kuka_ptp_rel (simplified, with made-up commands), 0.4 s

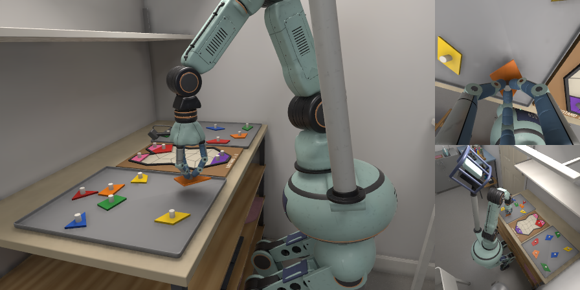R joints -37 6 124 -10 42 144, 288 220 68, 1 1 -100, -17 -98 -1, 8, tips 0 -12 146, 10 6 146, -11 7 146. Torso joints 154. Base. Camera -13 917 404, 28 -90 -33, -96 -28 -4

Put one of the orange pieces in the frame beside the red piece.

PTP_REL {A1 -0.07, A2 -0.28, A3 -0.05, A4 0.05, A5 0.32, A6 0.00}
GRIP(0.0)
SET_index({index_x 1.1, index_y 0.4, index_z 0.2})
